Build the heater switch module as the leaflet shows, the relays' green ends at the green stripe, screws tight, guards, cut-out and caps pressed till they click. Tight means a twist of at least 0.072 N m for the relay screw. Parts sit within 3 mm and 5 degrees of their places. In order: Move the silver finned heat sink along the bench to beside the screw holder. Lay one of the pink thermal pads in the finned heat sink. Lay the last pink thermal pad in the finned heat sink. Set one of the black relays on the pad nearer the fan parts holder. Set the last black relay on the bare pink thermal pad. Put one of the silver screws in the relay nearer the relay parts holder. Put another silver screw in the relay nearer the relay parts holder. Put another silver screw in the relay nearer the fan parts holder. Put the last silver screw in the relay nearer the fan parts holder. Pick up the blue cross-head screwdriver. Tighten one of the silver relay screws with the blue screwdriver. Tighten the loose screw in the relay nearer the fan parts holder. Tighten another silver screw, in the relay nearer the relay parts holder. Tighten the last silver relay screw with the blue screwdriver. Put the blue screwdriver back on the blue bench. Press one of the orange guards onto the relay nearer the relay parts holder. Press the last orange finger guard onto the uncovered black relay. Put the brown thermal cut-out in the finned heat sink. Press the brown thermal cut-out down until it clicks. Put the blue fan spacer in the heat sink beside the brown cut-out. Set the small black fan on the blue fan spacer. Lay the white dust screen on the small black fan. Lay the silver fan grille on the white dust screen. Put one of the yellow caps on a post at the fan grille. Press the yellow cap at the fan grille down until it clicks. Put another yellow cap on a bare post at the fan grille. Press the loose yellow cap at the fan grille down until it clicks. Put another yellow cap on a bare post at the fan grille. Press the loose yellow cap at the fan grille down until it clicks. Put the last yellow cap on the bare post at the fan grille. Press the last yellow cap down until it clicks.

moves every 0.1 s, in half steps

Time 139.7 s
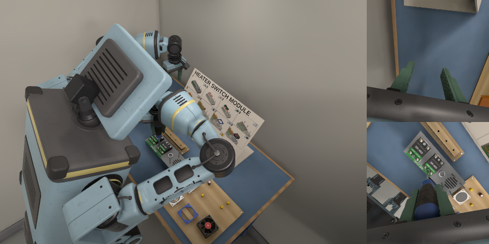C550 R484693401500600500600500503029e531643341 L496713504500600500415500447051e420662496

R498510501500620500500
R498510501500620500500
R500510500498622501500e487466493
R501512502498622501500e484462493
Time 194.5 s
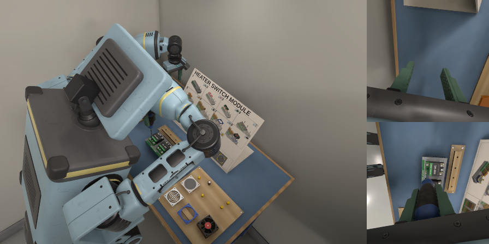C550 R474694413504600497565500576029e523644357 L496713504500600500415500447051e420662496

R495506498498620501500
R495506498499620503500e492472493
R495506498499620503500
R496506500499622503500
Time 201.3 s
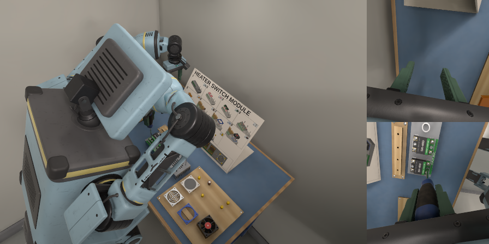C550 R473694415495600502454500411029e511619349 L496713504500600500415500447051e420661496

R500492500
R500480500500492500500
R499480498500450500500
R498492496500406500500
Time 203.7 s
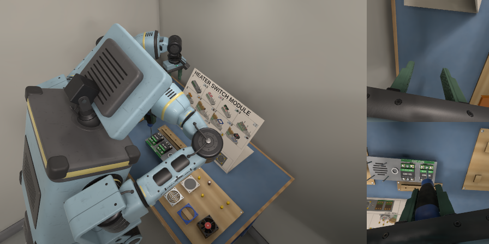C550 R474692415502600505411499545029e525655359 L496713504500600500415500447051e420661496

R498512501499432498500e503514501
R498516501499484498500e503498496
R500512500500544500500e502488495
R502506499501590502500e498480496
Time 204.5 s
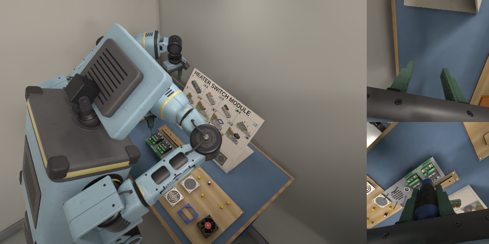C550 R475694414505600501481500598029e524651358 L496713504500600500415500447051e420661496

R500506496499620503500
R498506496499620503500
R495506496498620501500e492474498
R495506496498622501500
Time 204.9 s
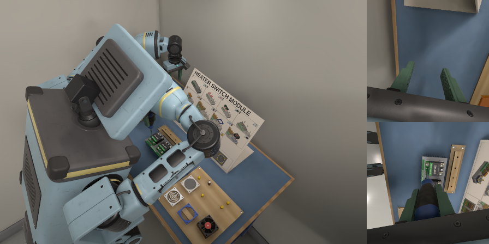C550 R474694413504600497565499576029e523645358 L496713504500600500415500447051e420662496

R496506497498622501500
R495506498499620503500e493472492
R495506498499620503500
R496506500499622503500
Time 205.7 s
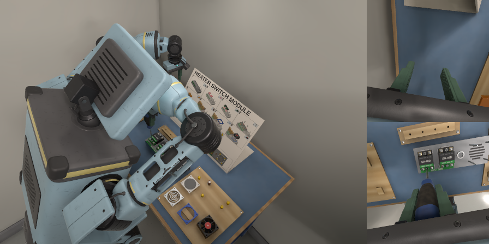C550 R473694414496600497560500420029e519632353 L496713504500600500415500447051e420661496

R497506504500620500500
R500506504499620503500e477458487
R500506504499620503500
R502506504500616500500
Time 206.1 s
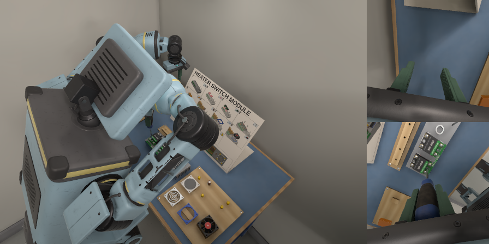C550 R473694415494600501476500403029e515623350 L496713504500600500415500447051e420661496

R501506502500576500500
R500506500500530500500
hold
hold
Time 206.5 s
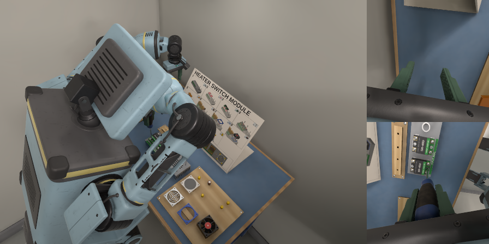C550 R473694415495600503455500411029e512619349 L496713504500600500415500447051e420661496

R500492500
R500480500500492500500
R500480500500452500500
R499492498500406500500
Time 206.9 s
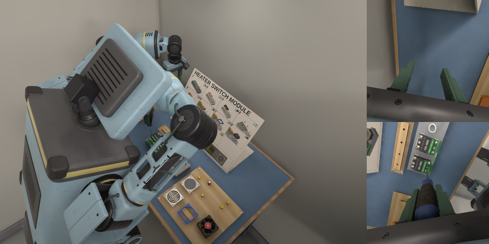C550 R473691415495600501479500402029e513620349 L496713504500600500415500447051e420661496

R499500498500386500500
R499500498500384500500
R498500496499382498500
R500500496499382498500
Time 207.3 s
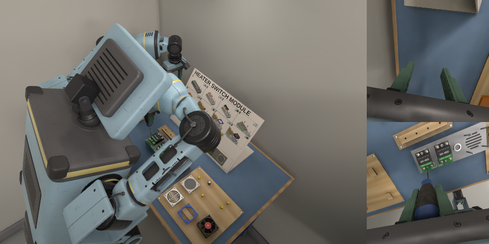C550 R473691414495600497553500415029e518630353 L496713504500600500415500447051e420661496

R503500496500382500500e510532515
R504500498500382500500
R504500498502382499500
R502500499500380500500
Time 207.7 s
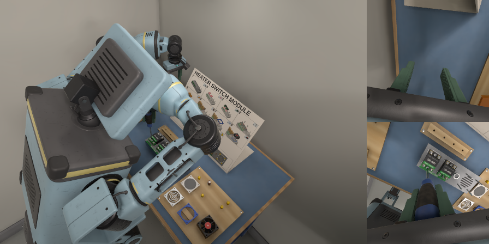C550 R473691413500600495600500500029e520637356 L496713504500600500415500447051e420661496

R504500498499380498500
R504500500499382498500
R503500501500382500500
R503500501500382500500e506522503
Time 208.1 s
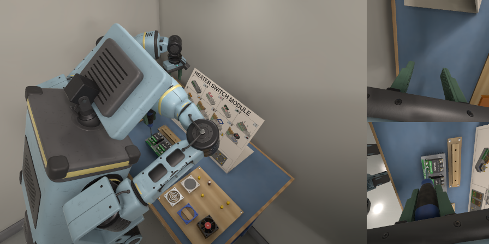C550 R474691413504600496571500570029e522644358 L496713504500600500415500447051e420661496

R501500502500382500500
R502500504499380498500
R502498504502382499500
R502500504500382500500
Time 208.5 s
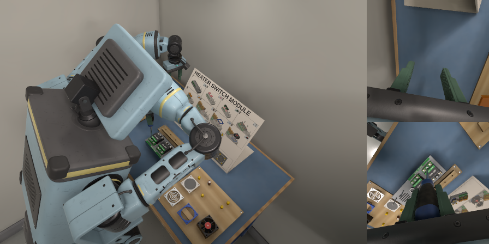C550 R475691414505600502479500598029e524650359 L496713504500600500415500447051e420662496

R499502503499382498500
R497504504501382497500
R497506504502382499500e506524499
R499508503500392500500
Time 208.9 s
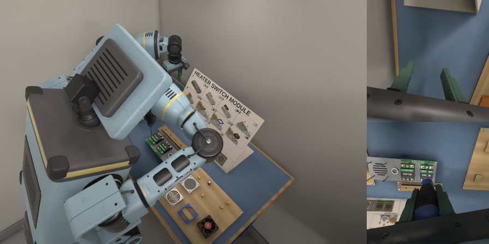C550 R474692415502600506411500546029e525656359 L496713504500600500415500447051e420661496

R498512501499430498500e504510498
R497516499499480498500e503498496
R500512500500538500500e500484496
R504506498501586502500
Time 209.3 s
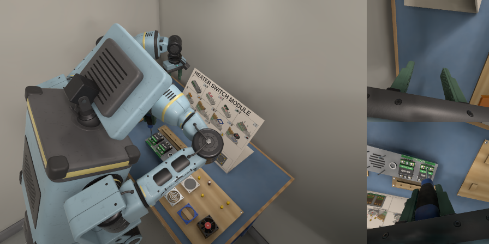C550 R474694415503600506408500538029e526656358 L496713504500600500415500447051e420661496

R503506496499612503500
R503504496499620503500
R501504497498620501500
R500506496498620501500e492476502
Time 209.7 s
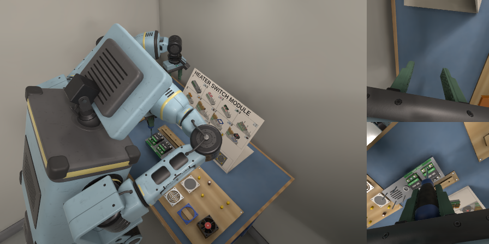C550 R475694414506600502479500598029e524651358 L496713504500600500415500447051e420661496

R498506496498620501500
R497506495499622503500e490470499
R497506495499622503500
R496506497499620503500
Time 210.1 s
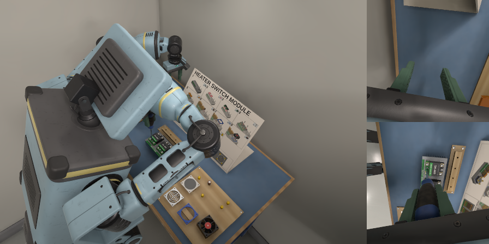C550 R474694413505600497563499578029e523645358 L496713504500600500415500447051e420662496

R495506498498622501500
R495506498498620501500
R495506498499620503500e496474489
R496506500499622503500
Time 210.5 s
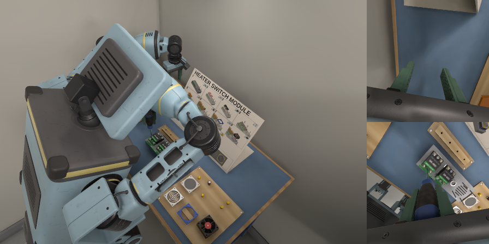C550 R474694413501600495599499511029e521639356 L496713504500600500415500447051e420661496

R496506500499620503500
R495506503499620503500
R496506502499620503500e488464486
R497506504501622502500
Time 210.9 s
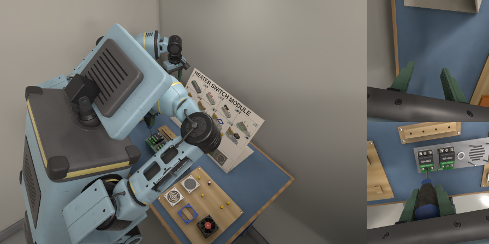C550 R473694414496600496571500429029e519632354 L496713504500600500415500447051e420661496

R497506504501622502500
R498506505501620502500
R500508504499620503500
R502508504501618502500
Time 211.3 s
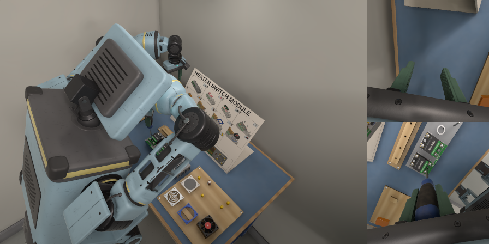C550 R473694415494600501479500402029e515624350 L496713504500600500415500447051e420661496

R502508504500584500500
R501508502500536500500
hold
hold
R501492502
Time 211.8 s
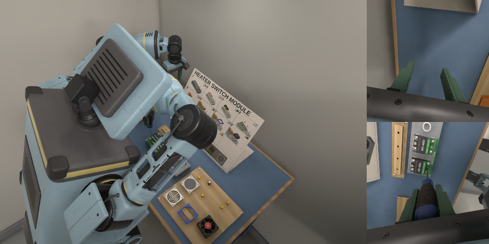C550 R473694415495600503456500410029e513620349 L496713504500600500415500447051e420661496

R501480502500496500500
R499478498500456500500
R497490495500408500500e521530509
R500500496500388500500e522540515
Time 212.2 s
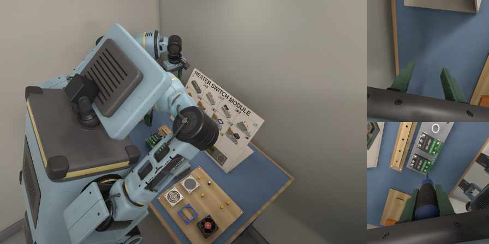C550 R472691414494600501489500401029e515623349 L496713504500600500415500447051e420661496

R501500497500382500500
R501502497499382498500
R499504498499382498500
R501508497500384500500
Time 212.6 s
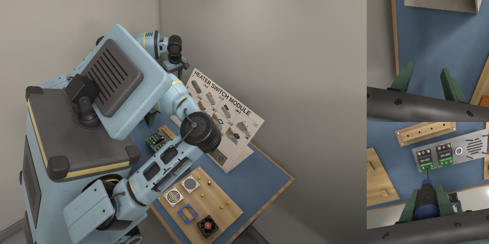C550 R473692414496600496570500429029e519632354 L496713504500600500415500447051e420662496

R503510496500390500500
R501514497500432500500
R499516498500480500500
R498512501500528500500
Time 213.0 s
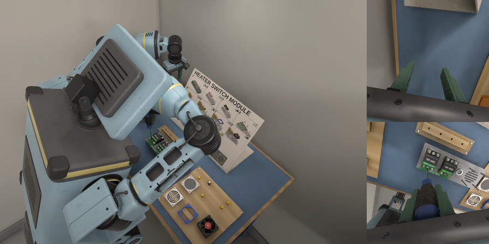C550 R473693413498600494596500473029e521638356 L496713504500600500415500447051e420661496

R499512503500562500500e494482494
R499512503501576502500e495480491
R499512503501572502500e497482490
R499512503501546502500
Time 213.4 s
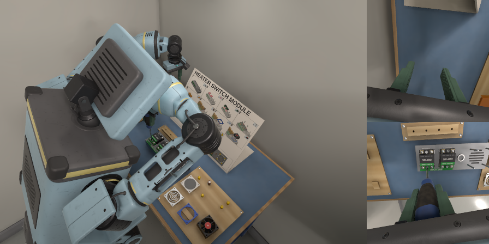C550 R473693414496600496573500431029e520633354 L496713504500600500415500447051e420661496

R501512502500518500500
hold
hold
R501498502
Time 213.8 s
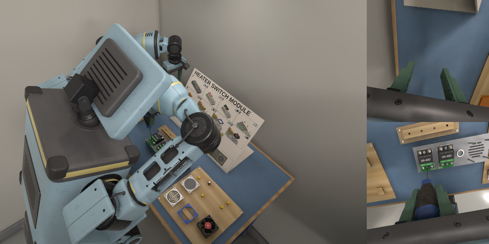C550 R473693414496600496567500426029e519633354 L496713504500600500415500447051e420661496

R501484502501494502500
R504476503500454500500
R508480502500412500500
R510486506500394500500
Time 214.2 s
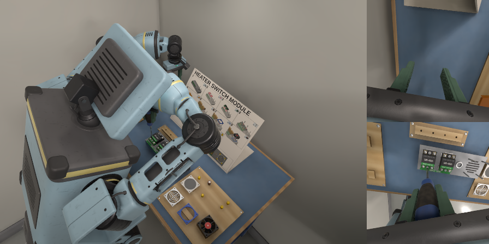C550 R474689414497600494593500462029e520635355 L496713504500600500415500447051e420661496

R515486510502390499500
R516486512501390497500
R517490514499390498500
R518494515499388498500
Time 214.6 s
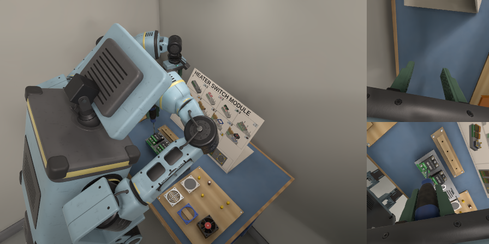C550 R477687416502600494594500533029e521641358 L496713504500600500415500447051e420661496

R519498517500388500500e502518508
R519500517500390500500
R518500515501388497500
R513498516501388497500
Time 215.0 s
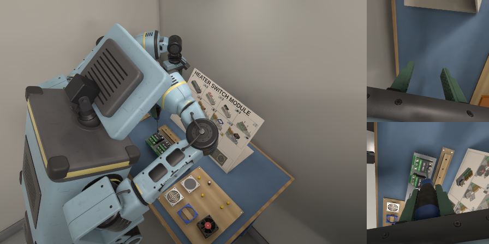C550 R481687420506600499528499596029e521645359 L496713504500600500415500447051e420661496

R511500512499388498500
R508500510500388500500
R506500506500398500500
R504500503499436498500
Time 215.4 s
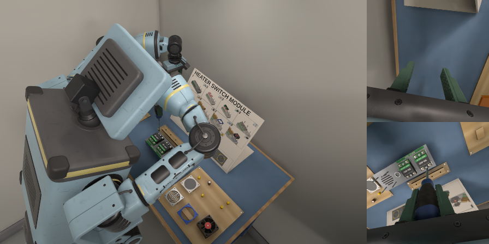C550 R483687422505600503454499589029e523650360 L496713504500600500415500447051e420661496

R501500502
hold
R500500500500500500500
hold
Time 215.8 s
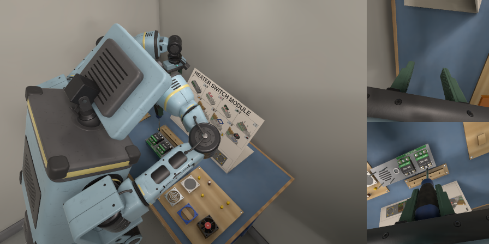C550 R483687422506600503450500586029e523651360 L496713504500600500415500447051e420661496

hold
R502508499500498500500e503498496
R504518498500496500500e505496493
R503520496500496500500e505494488
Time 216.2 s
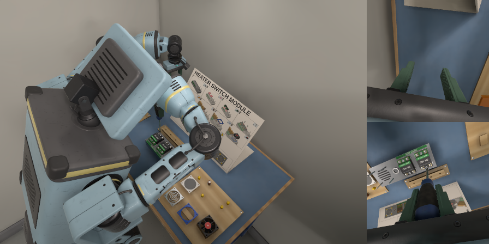C550 R484689422506600503448500585029e524651359 L496713504500600500415500447051e420661496

R503520496e506496490
R502520499500498500500e503500496
R502518499500506500500
R499510498501548502500
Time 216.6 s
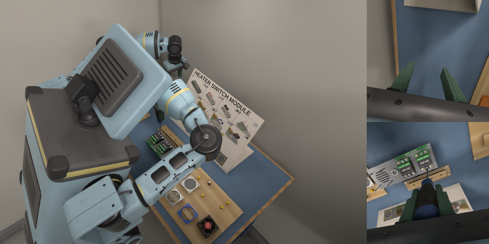C550 R484693422506600503453500588029e524650358 L496713504500600500415500447051e420661496

R501504497499590503500
R498504496498610501500
R498504496498614501500e489476504
R498504496499614503500
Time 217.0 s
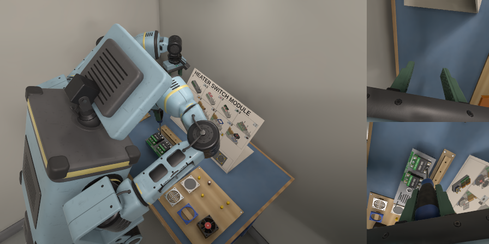C550 R484693421506600498532500595029e523647358 L496713504500600500415500447051e420662496

R498504496501614502500
R496504497500614500500
R496504497498614501500
R496504497499614503500e496480493
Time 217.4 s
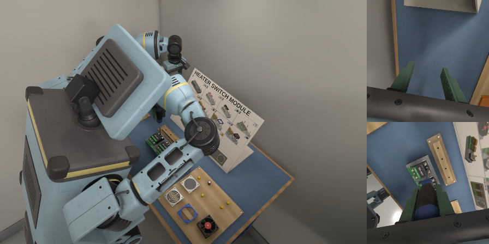C550 R483693421503600495588499547029e521643358 L496713504500600500415500447051e420662496

R496504497499614503500
R496504500499610503500
R496504500498606501500
R496504502498608501500
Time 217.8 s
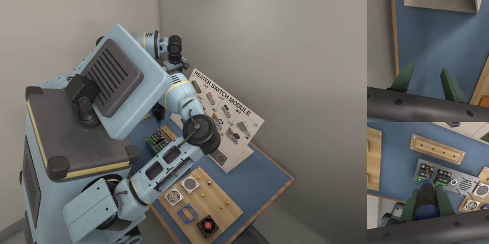C550 R482693421498600495591500457029e520638356 L496713504500600500415500447051e420662496

R496504502499612503500
R498504501501616502500
R499504503500614500500
R499504503498614501500
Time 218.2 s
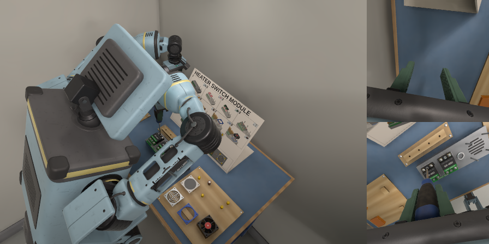C550 R482693421494600498537501407029e519633354 L496713504500600500415500447051e420662496

R500504504498614501500
R501506502500614500500
R503506501500610500500
R503506501500576500500
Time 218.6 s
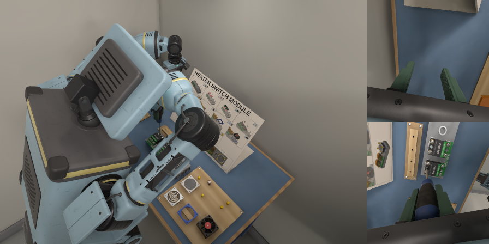C550 R482693422495600504448501415029e516625351 L496713504500600500415500447051e420662496

R503506501498530501500
hold
hold
R499492498
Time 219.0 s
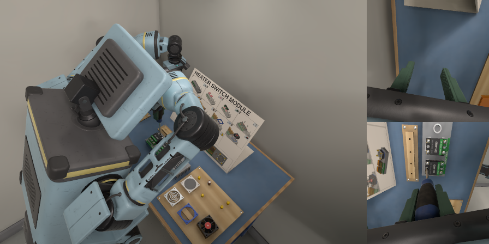C550 R482693422494600504443500418029e515624351 L496713504500600500415500447051e420662496

R497480499499492498500
R497480499499450498500
R497492499500406500500
R499500498500386500500
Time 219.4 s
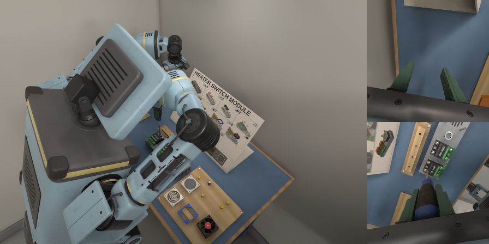C550 R482690422494600501487500401029e517627352 L496713504500600500415500447051e420662496

R501500497500382500500
R498500496500382500500
R498500496500382500500e508528514
R501500497501382497500
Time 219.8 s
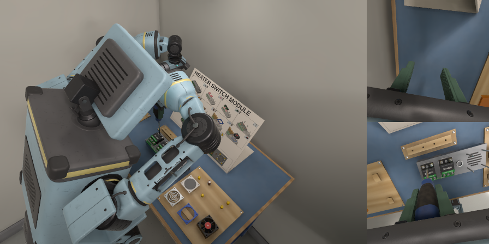C550 R482690421495600496560500420029e520635355 L496713504500600500415500447051e420661496

R504500498502382499500
R504500498500382500500
R504500498499382498500
R502500499499380498500
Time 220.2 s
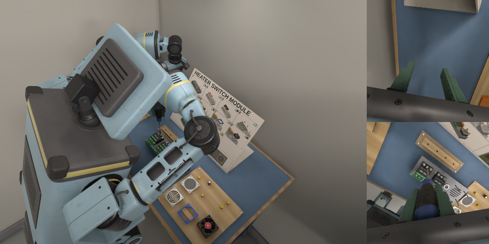C550 R483690421501600494600500508029e521641358 L496713504500600500415500447051e420661496

R502500499500380500500
R503500501500380500500
R504500503499384498500e504514503
R502498504499382498500
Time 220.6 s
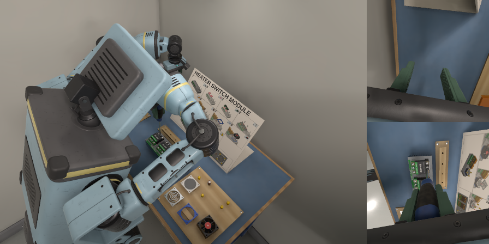C550 R483690421505600496556500583029e522646359 L496713504500600500415500447051e420661496

R501498502500380500500
R501500502500382500500
R502500504500382500500
R500502504499382498500
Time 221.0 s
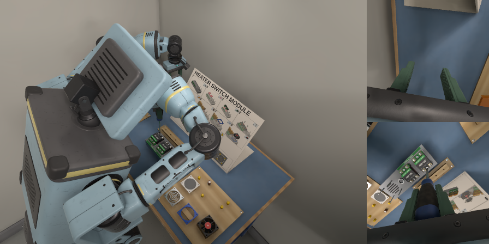C550 R484690422506600502471500596029e523650359 L496713504500600500415500447051e420661496

R500504504501382497500
R499506503501382497500
R499506503500390500500
R498504501500430500500
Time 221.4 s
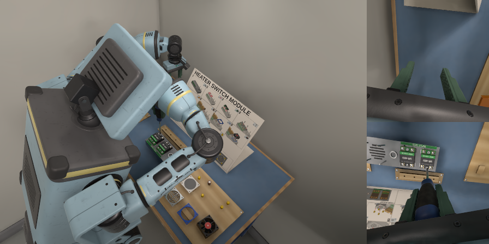C550 R484692422503600506413500550029e525656359 L496713504500600500415500447051e420661496

R498502501500472500500
hold
hold
Re500484496
